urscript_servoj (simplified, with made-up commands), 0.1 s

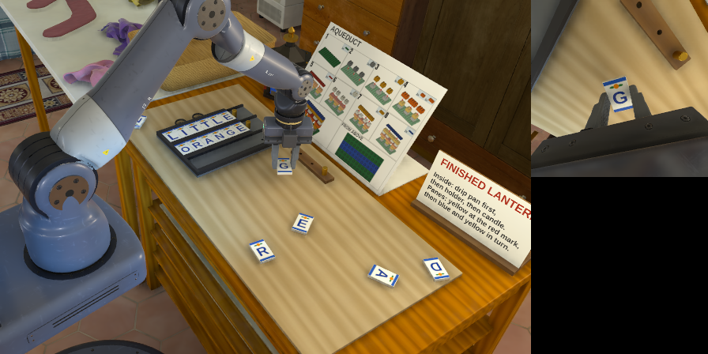R joints 4 56 71 0 54 -55, 593 -36 74, -1 0 -100, 78 -63 -1, 34. Torso joints 539. Base. Camera -189 -713 878, 56 53 -64, 72 -69 6
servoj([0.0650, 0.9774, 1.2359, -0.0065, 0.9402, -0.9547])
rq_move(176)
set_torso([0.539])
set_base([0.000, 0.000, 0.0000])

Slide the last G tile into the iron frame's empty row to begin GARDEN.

servoj([-0.0164, 1.0313, 1.1194, -0.0027, 1.0008, -1.0056])
rq_move(255)
